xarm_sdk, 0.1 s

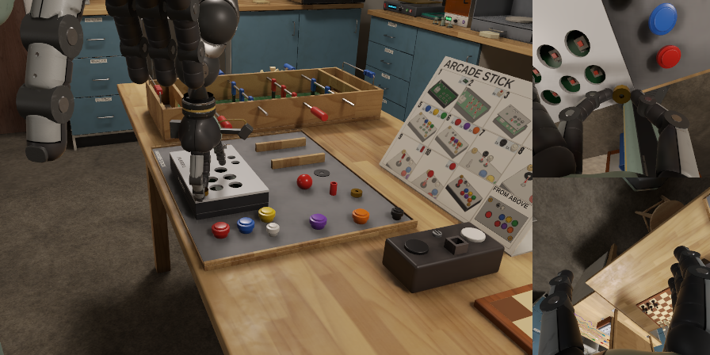R 493 -266 417, 0 0 -100, 0 100 0, 126, tips 0 -75 145, 23 74 147, 0 74 147, -23 74 147. L 347 251 75, 0 0 -100, 16 -99 0, 22, tips 0 21 145, 23 -102 129, 0 -18 147, -23 -103 129. Base. Camera 655 -545 507, -20 88 -44, 97 23 2
right.set_servo_cartesian([492.7, -265.8, 417.2, -180.0, -0.1, 180.0])
right.set_gripper_position(850)
right.move_thumb(0.0, -75.3, 145.1)
right.move_index(23.0, 73.6, 146.7)
right.move_middle(0.0, 73.6, 146.7)
right.move_ring(-23.0, 73.6, 146.7)
left.set_servo_cartesian([347.1, 250.6, 75.1, 180.0, 0.0, 9.0])
left.set_gripper_position(147)
left.move_thumb(0.0, 21.1, 145.4)
left.move_index(23.0, -102.2, 129.2)
left.move_middle(0.0, -18.4, 147.0)
left.move_ring(-23.0, -102.7, 129.1)
base.move(0.0, 0.0, 0.0)

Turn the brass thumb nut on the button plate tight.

right.set_servo_cartesian([492.8, -265.7, 417.1, -180.0, 0.0, 180.0])
left.set_servo_cartesian([347.3, 250.4, 74.6, 180.0, 0.0, 8.5])
left.set_gripper_position(25)
left.move_thumb(0.0, -5.9, 132.4)
left.move_index(23.0, -96.2, 134.2)
left.move_middle(0.0, 18.6, 124.9)
left.move_ring(-23.0, -96.7, 134.1)
